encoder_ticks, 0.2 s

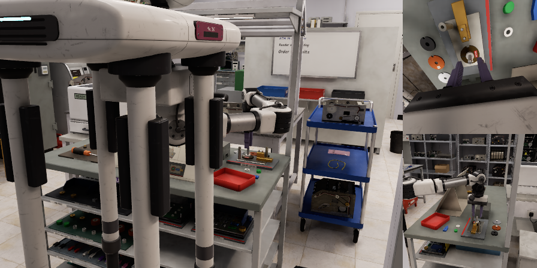R joints 50 88 -85 86 88 -95 127, 809 -71 84, 0 0 -100, -100 2 0, 33. Torso joints 664. Base. Camera -631 -473 514, 89 39 -25, 41 -91 1
2616,3054,1081,3029,3048,966,3494,33,664,0,0,2048

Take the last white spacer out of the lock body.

2618,3031,1067,3031,3026,982,3494,33,664,0,0,2048
